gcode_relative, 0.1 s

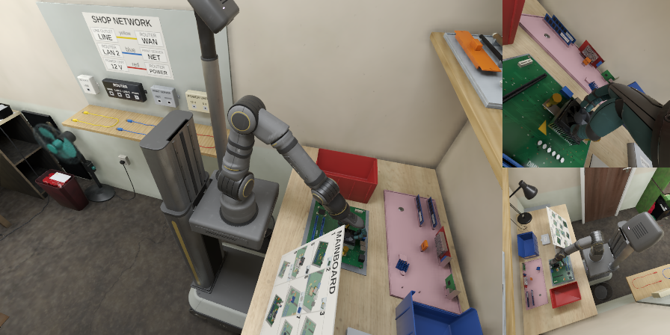R 455 -8 80, 1 0 -100, 100 -4 1, 35, tips 13 15 104, 20 62 105, 5 63 105. Base. Camera 313 -545 839, -25 68 -69, 95 32 -3

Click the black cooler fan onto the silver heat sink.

G91 G1 X0.2 Y0.2 Z-2.3 A0.0 B0.0 C0.0 S35.6
